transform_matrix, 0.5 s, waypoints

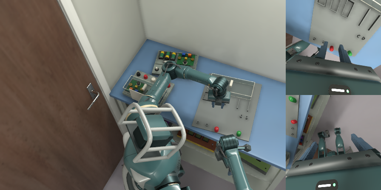R 334 -113 1102, 0 0 -100, 0 -100 0, 110. L 454 219 996, -1 0 -100, 87 -49 -1, 36. Base. Camera 32 -532 2477, 3 55 -84, 95 -28 -15
right matrix: 1.000 -0.002 0.000 0.334 -0.002 -1.000 0.001 -0.113 0.000 -0.001 -1.000 1.102; gripper: 0.110
left matrix: 0.488 0.873 -0.006 0.454 0.873 -0.488 0.004 0.219 0.001 -0.007 -1.000 0.996; gripper: 0.036
base: 0.000 0.000 0.000

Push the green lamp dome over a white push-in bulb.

right matrix: 1.000 -0.002 0.000 0.334 -0.002 -1.000 0.002 -0.113 0.000 -0.002 -1.000 1.102
left matrix: 0.489 0.872 -0.003 0.515 0.872 -0.489 0.000 0.093 -0.001 -0.003 -1.000 0.979
